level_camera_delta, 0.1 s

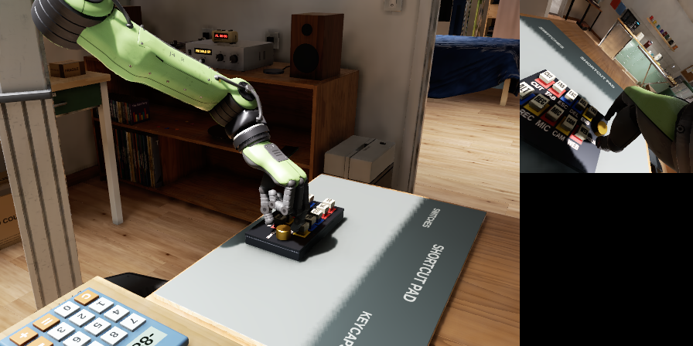R 40 379 719, -5 99 -15, 83 -4 -55, 20, tips 15 22 124, 15 72 126, 6 43 74, -10 40 66. Base. Camera 445, 0 37 93, 100 0 0

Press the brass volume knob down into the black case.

R488495507500500501501t500500500i500500500m500500500r500500500 B500500500
